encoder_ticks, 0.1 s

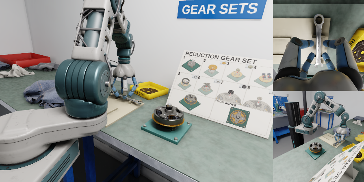R joints 57 -57 25 102 0 53 69, 544 -138 44, 0 0 -100, 35 -94 0, 46, tips 0 -33 157, 33 0 157, 0 32 158, -33 0 158. Torso joints 578. Base. Camera -241 -349 371, 92 17 -36, 20 -98 4
2694,1400,2338,3209,2050,2648,2836,46,0,-33,157,33,0,157,0,32,158,-33,0,158,578,0,0,2048

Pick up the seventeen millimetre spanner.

2695,1399,2347,3216,2050,2631,2836,46,0,-33,157,33,0,158,0,32,158,-33,0,158,578,0,0,2048
